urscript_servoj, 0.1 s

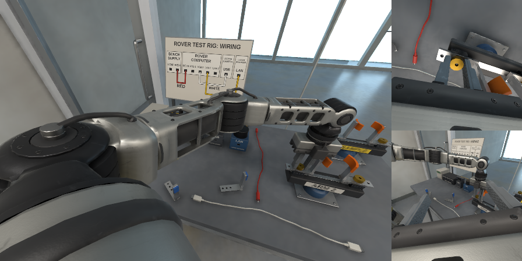R joints 17 54 -1 112 -47 66 -68, 400 -184 1150, 16 99 -7, 97 -14 20, 110. L joints 79 12 -83 49 79 -87 -102, 583 110 917, 0 0 -100, 67 -75 0, 24. Torso joints 442. Base. Head 52 38. Camera 93 68 1328, 49 62 -62, 79 -62 0
servoj([0.3002, 0.9447, -0.0092, 1.9579, -0.8167, 1.1582, -1.1852]) # right
rq_move(0) # right
servoj([1.3860, 0.2094, -1.4436, 0.8507, 1.3806, -1.5202, -1.7791]) # left
rq_move(198) # left
set_torso([0.442])
set_base([0.000, 0.000, 0.0000])
set_head([0.9062, 0.6628])

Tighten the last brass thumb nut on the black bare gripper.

servoj([1.3852, 0.2133, -1.4437, 0.8590, 1.3787, -1.5219, -2.2283]) # left
rq_move(254) # left
set_base([0.000, 0.000, -0.0002])
